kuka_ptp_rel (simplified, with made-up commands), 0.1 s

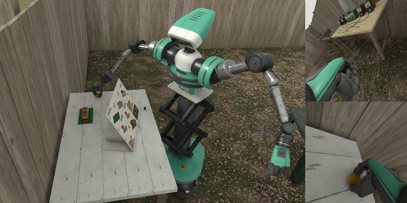R joints 48 84 -68 99 38 -64 102, 440 -539 20, 1 0 -100, 41 -91 0, 26, tips 15 26 124, 24 66 125, 6 67 125, -10 40 63, -21 39 57. L joints 3 131 -72 86 43 30 90, 255 734 174, -1 0 -100, -90 -43 1, 0, tips 17 -37 106, 18 -57 108, 6 -43 74, -10 -40 66, -21 -39 59. Torso joints 231. Base. Camera 1157 872 1001, -57 -61 -55, -75 65 5

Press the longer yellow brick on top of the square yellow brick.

R: PTP_REL {A1 0.44, A2 0.65, A3 0.57, A4 0.85, A5 0.41, A6 -0.18, A7 -0.63}
R: GRIP(10.8)
R: SET_ring({ring_x 0.0, ring_y -0.1, ring_z -1.4})
L: GRIP(0.3)
